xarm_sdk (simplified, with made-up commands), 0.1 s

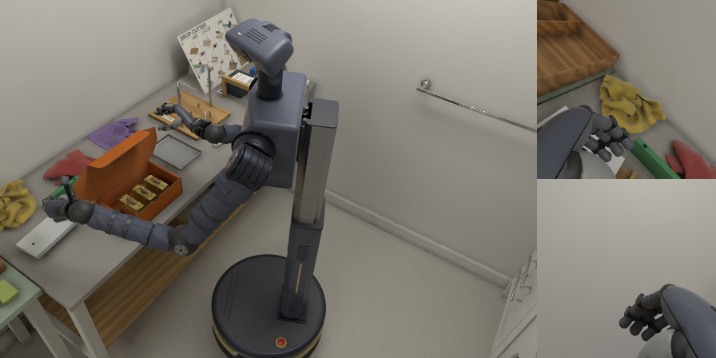R 476 -191 265, 91 12 -39, 35 -73 58, 45, tips 14 17 125, 21 76 126, 4 77 125, -13 77 122, -28 79 110. L 706 168 182, 28 -84 -46, -89 -40 20, 44, tips 15 -18 125, 21 -76 126, 4 -76 125, -12 -77 122, -27 -79 109. Base. Camera -74 1093 1312, 7 -71 -70, -99 -14 4
right.set_servo_cartesian([476.1, -190.6, 265.4, 124.0, -45.2, 71.9])
right.set_gripper_position(394)
right.move_thumb(14.3, 16.9, 124.8)
right.move_index(21.3, 76.2, 125.6)
right.move_middle(3.8, 76.6, 125.4)
right.move_ring(-12.6, 76.8, 121.7)
right.move_little(-28.0, 78.7, 109.6)
left.set_servo_cartesian([705.9, 168.3, 181.9, 156.1, -60.1, -44.6])
left.set_gripper_position(386)
left.move_thumb(15.1, -17.5, 124.5)
left.move_index(21.0, -75.8, 125.6)
left.move_middle(4.1, -76.4, 125.3)
left.move_ring(-12.4, -76.9, 121.7)
left.move_little(-27.5, -79.1, 109.0)
base.move(0.0, 0.0, 0.0)

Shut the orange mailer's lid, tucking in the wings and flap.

right.set_servo_cartesian([470.5, -216.1, 237.4, 130.0, -52.9, 68.4])
right.set_gripper_position(392)
right.move_thumb(14.5, 17.2, 124.8)
right.move_index(21.3, 76.7, 125.9)
right.move_ring(-12.6, 76.5, 121.6)
right.move_little(-27.9, 79.5, 109.4)
left.set_servo_cartesian([706.1, 168.1, 181.6, 156.0, -60.1, -44.5])
left.set_gripper_position(383)
left.move_thumb(15.2, -17.4, 124.5)
left.move_index(21.0, -76.0, 125.7)
left.move_middle(4.1, -76.0, 125.4)
left.move_ring(-12.5, -76.7, 121.7)
left.move_little(-27.3, -79.2, 109.1)
